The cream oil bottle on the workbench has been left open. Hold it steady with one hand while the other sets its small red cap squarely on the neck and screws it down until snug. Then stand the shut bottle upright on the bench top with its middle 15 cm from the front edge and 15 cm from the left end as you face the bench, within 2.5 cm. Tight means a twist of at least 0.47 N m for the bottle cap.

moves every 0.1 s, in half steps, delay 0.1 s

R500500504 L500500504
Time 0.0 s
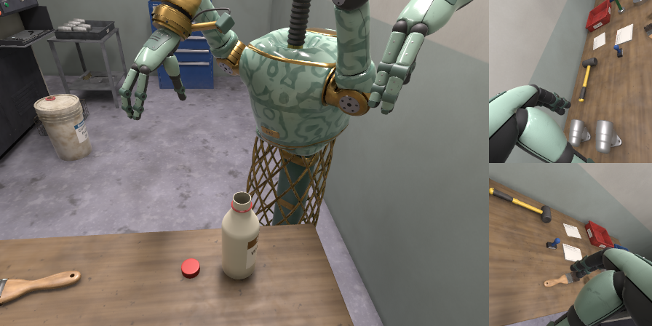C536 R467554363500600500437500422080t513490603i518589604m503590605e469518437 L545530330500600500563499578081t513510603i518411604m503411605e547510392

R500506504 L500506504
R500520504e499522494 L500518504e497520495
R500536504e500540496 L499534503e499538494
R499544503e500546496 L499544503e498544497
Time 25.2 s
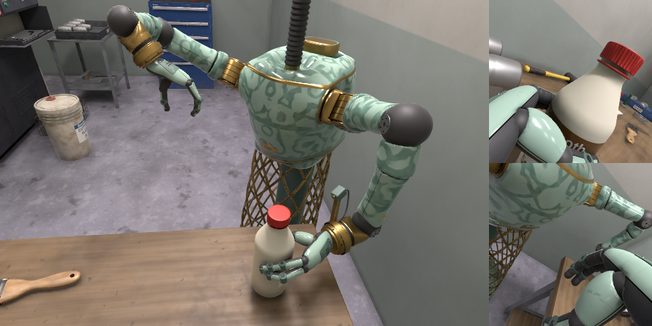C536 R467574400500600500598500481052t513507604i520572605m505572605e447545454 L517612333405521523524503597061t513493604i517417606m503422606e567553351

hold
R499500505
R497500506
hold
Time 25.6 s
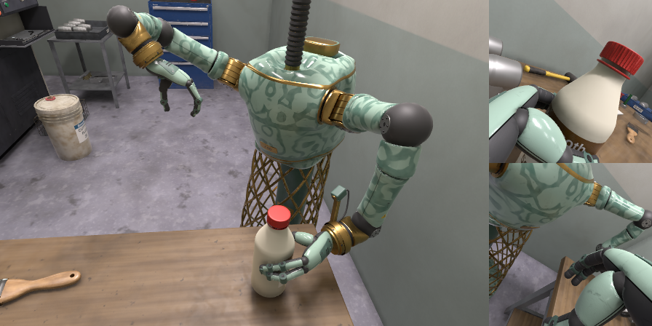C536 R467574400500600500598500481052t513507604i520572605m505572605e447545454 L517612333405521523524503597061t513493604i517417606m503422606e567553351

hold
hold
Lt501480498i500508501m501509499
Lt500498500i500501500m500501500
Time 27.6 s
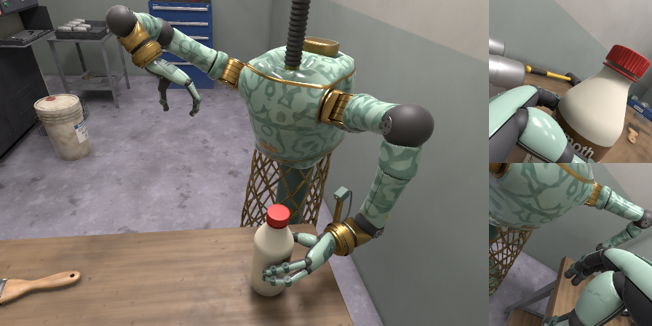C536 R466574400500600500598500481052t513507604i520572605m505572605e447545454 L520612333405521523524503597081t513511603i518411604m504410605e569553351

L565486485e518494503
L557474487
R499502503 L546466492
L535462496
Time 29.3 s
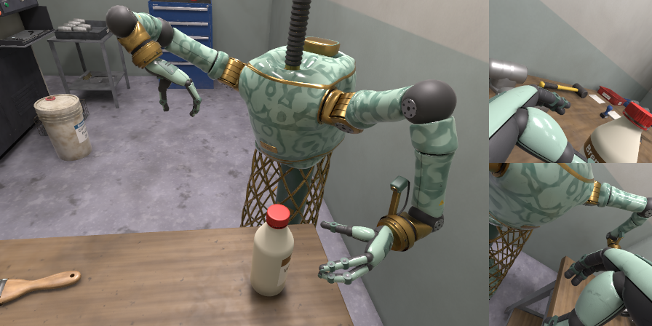C536 R466574400500600500598500481052t513507604i520572605m505572605e447545454 L540601328405521523524503597081t513511603i518411604m504410605e575545356

hold
hold
hold
hold
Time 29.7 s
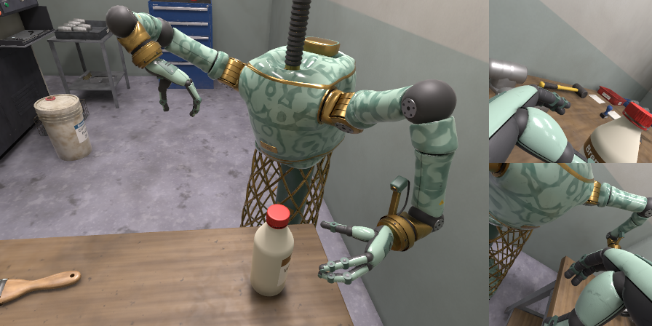C536 R466574400500600500598500481052t513507604i520572605m505572605e447545454 L540601328405521523524503597081t513511603i518411604m504410605e575545356

hold
hold
hold
hold
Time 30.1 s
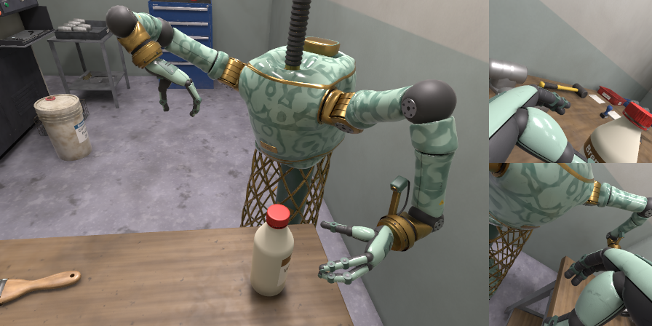C536 R466574400500600500598500481052t513507604i520572605m505572605e447545454 L540601328405521523524503597081t513511603i518411604m504410605e575545356

done
